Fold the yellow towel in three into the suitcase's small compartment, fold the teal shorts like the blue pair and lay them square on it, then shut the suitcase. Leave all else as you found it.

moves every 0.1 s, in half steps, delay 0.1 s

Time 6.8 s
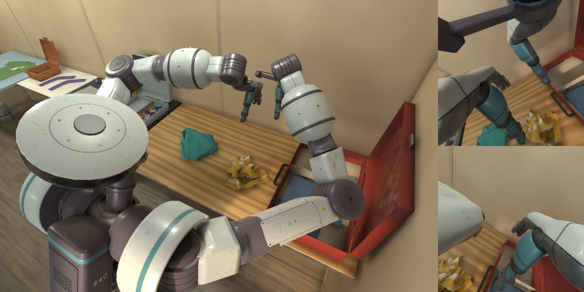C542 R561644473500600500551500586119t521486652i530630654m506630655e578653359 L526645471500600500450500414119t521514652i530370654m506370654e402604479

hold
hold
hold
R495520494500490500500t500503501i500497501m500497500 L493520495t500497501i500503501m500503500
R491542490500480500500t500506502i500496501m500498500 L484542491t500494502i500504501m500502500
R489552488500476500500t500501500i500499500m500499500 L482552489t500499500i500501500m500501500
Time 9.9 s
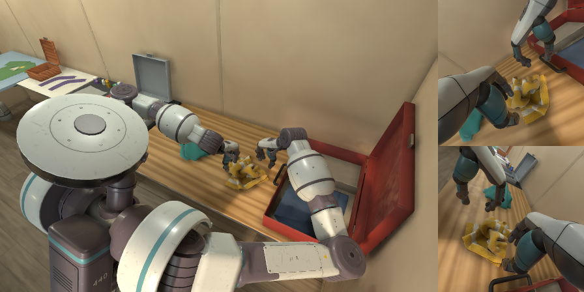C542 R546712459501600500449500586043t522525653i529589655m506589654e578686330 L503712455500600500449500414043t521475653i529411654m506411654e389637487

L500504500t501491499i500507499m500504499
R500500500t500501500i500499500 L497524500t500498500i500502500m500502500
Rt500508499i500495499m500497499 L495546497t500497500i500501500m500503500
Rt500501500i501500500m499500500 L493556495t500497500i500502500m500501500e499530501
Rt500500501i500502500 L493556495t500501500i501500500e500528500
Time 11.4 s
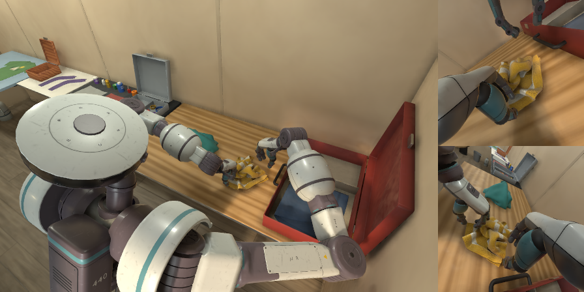C542 R546712458501600500449500586040t521528654i529588654m506588655e578686330 L500743454500600500449500414018t522460652i530423654m506419654e390655486

L500510500
L500510500
hold
hold
hold
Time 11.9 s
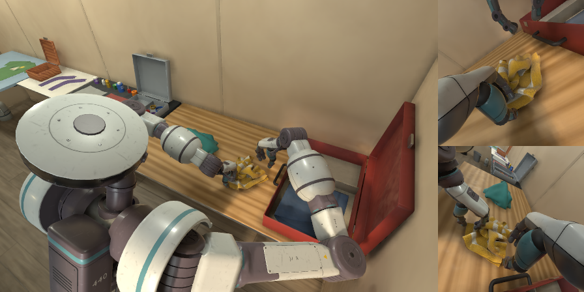C542 R546712458501600500449500586040t521528654i529588654m506588655e578686330 L501744454500600500448500414026t521465653i530419654m506418655e391657486

L499504501m500500499
L499506501
L500506500
L500506500
hold
Lm500500501
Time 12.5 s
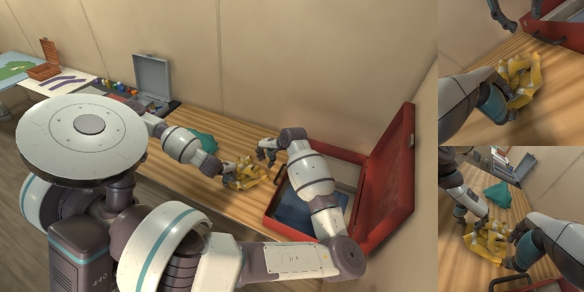C542 R546712458501600500449500586040t521528654i529588654m506588655e578686330 L500745455500600500448500414026t521465653i530419654m506419654e390657486

L500502500
Li500499501
Li500501500m500501500
L500504500t500499500
L500506500t501492498i500506498m500503499
L500506500t500498500i500503500m500503500
Lt500498501i500503501m500503501
Li500501501
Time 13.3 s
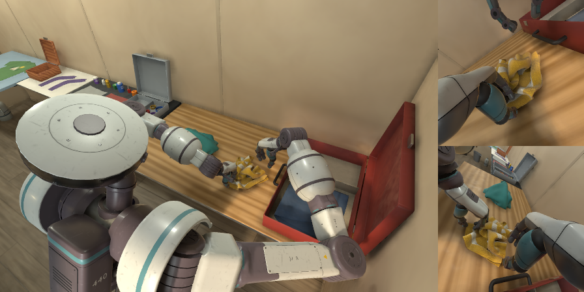C542 R546711458501600500449500586040t521528654i529588654m506588655e578686330 L501745455500600501449501414019t522462653i530423655m506422655e390658486

Lt500494499i500505499m500503499
Lt502480494i500514495m500508497
Lt502476491i500517494m500510496
Lt502483494i500512496
Lt502483493i499513495m501505498
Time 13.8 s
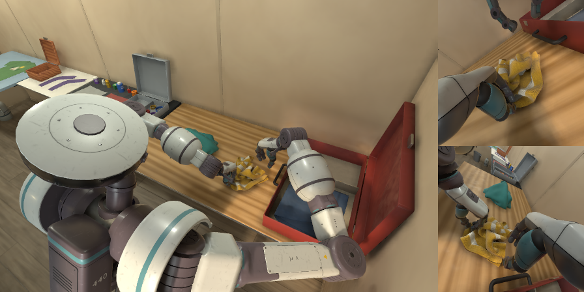C542 R546712458501600500449500586040t521528654i529588654m506588655e578686330 L500746455500600501449501414000t523449650i530430653m506431651e390658486

Lt503478490i499517493m501506498
Lt503476489i499519492m500506498
Lt503475489i500520492m500506498
Li500521492m500506498
Lt503474488m501507498
Lt502474488i497522491
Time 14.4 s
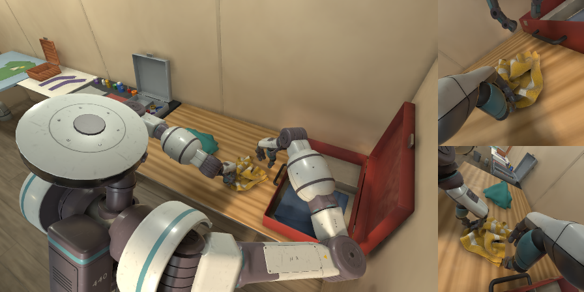C542 R546711458501600500449500586040t521528654i529588654m506588655e578686330 L500746455500600501449501414000t524448650i532431654m506435651e390658486

Lt502473487m500507497
Li498523490
Lt504472487
Lm501506498
hold
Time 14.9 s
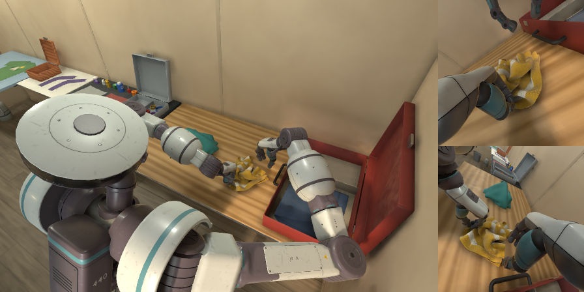C542 R546711458501600500449500586040t521528654i529588654m506588655e578686330 L501746454500600500448500414000t521447650i525430654m505437651e390658486

Li503525489
L500502500i503525489
L500496500t503471487m501507497e501490501
L500488500
L500482500t502471486i498525489m501507497
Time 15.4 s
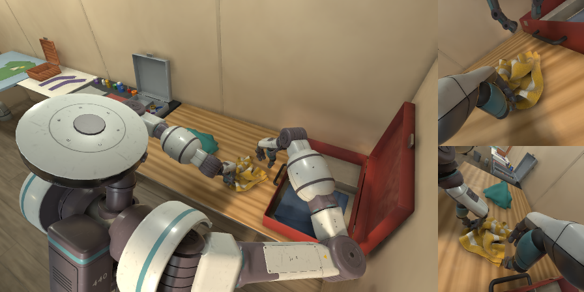C542 R546712458501600500449500586040t521528654i529588654m506588655e578686330 L500744455500600500449500414000t524447651i531431655m506437652e390656486

L500476500
L498464504t503471486i499526488
L497452508i500527488m501508497e488468505
L495446510e484462506
L495446510t503470485e486464505
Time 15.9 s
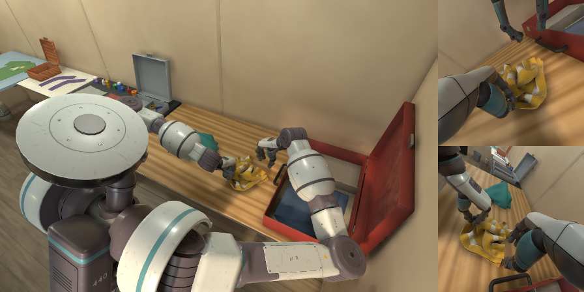C542 R546711458501600500449500586040t521528654i529588654m506588655e578686330 L500734456500600500449501414000t524447651i530431655m506438652e388650487

L492448509e484466503
L495452510m500508496e483468505
L497470505
L499492501t503469485
hold
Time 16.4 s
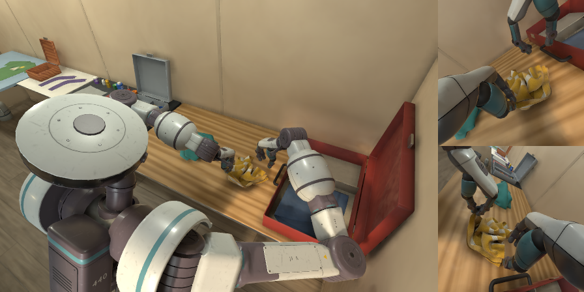C542 R546711458501600500449500586040t521528654i529588654m506588655e578686330 L498724458500600500449500414000t523447652i530432655m505439652e385644487

Li498527488
L500500500
Lt503468485
R500498500500500503500t500499499m500501499 L499496501i498527487m501508496
R504492504498504504500 L498478507
R507484507498510507500t500499500i500501500m500501500 L498460515t503467484i498528487
